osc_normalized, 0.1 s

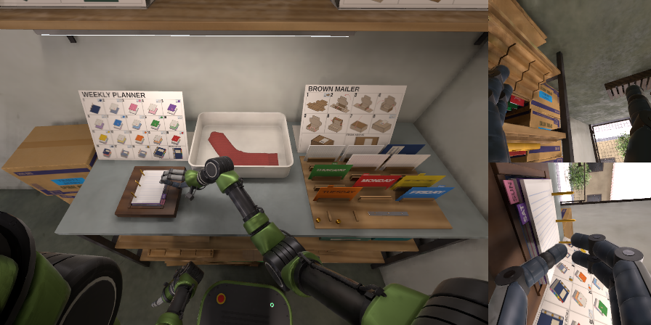R 470 341 890, -5 99 -13, -2 12 99, 4, tips 0 -11 144, 12 10 145, -12 9 146. L 159 366 460, 9 49 -87, -89 44 16, 126, tips 0 75 145, 12 -74 147, -12 -74 147. Base. Head 6 53. Camera 106 10 1522, 60 6 -80, 10 -100 0

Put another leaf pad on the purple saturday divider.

[0.011, -0.141, 0.025, 0.050, 0.100, -0.100, 0.69, 0.000, 0.000, 0.000, 0.000, 0.007, 0.003, 0.000, 0.000, 0.000, 0.000, 0.000, 0.000, 0.000, 0.000, 0.000, -1.00, 0.000, 0.000, 0.000, 0.000, 0.000, 0.000, 0.000, 0.000, 0.000, 0.000, 0.000, 0.000, 0.000, 0.000]
